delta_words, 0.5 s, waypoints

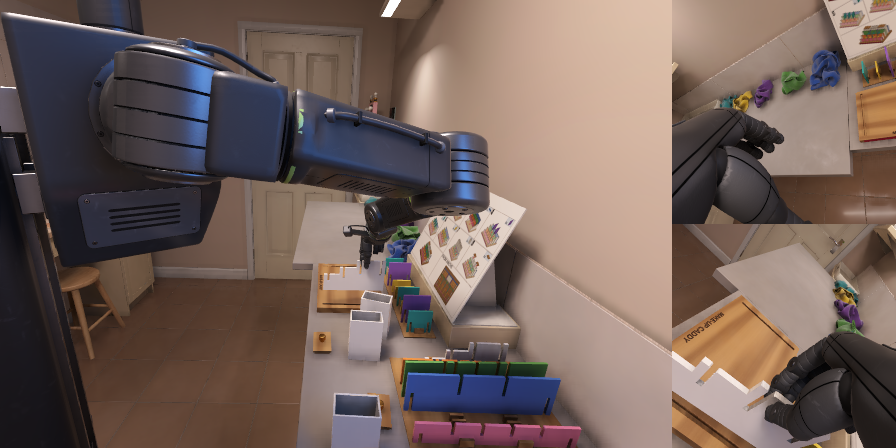R 96 354 784, 0 100 8, -4 -8 100, 0, tips 13 33 104, 20 44 105, 6 45 105, -9 36 47, -18 36 42. L -259 81 978, 0 100 0, -80 0 -61, 81, tips 13 10 103, 18 -89 104, 3 -89 105, -11 -90 102, -24 -88 86. Base. Camera 497, 1 30 95, 100 -4 0

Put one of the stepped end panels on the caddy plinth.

R left 2 down 30 away 6 tipaway 0t506530483i495484491m498484491r500500500l501499501 L right 1 up 1 near 1 tipaway 0 B500500501
